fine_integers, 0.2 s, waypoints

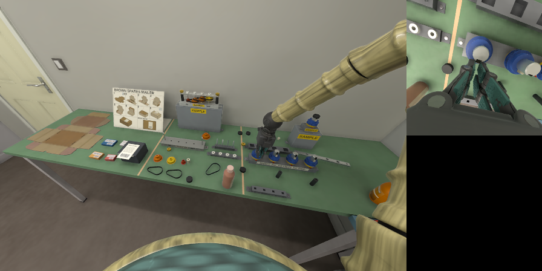R 658 -365 980, 0 0 -100, -24 -97 0, 8. Base. Camera 135 -5 1576, 76 -4 -65, -5 -100 0
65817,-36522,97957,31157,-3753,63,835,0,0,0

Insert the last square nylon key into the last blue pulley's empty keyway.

65835,-36567,97320,31154,-3752,66,654,7,1,0
